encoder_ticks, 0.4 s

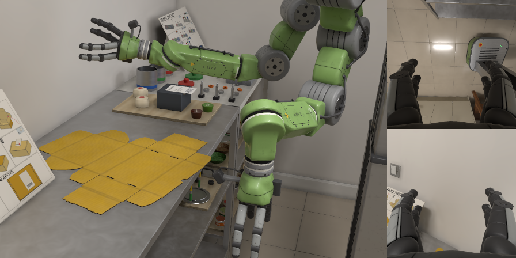R joints -21 40 -28 88 74 4 -5, 769 58 393, 93 31 19, 24 -92 31, 126, tips 18 -74 147, 18 74 147, -18 74 147, -18 -74 147. L joints 72 -36 54 87 48 -132 67, 173 475 119, 0 0 -100, 0 -100 0, 126, tips 18 74 147, 18 -74 147, -18 -74 147, -18 74 147. Torso joints 848. Base. Camera 47 1337 720, 27 -88 -39, -95 -30 3
1806,2508,1729,3046,2890,2088,1994,126,18,-74,147,18,74,147,-18,74,147,-18,-74,147,2864,1634,2666,3034,2599,544,2807,126,18,74,147,18,-74,147,-18,-74,147,-18,74,147,848,0,0,2048

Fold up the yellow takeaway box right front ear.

1854,2494,1734,3126,2567,1695,2107,126,18,-74,147,18,74,147,-18,74,147,-18,-74,147,2864,1634,2666,3034,2599,544,2807,126,18,74,147,18,-74,147,-18,-74,147,-18,74,147,848,0,0,2048
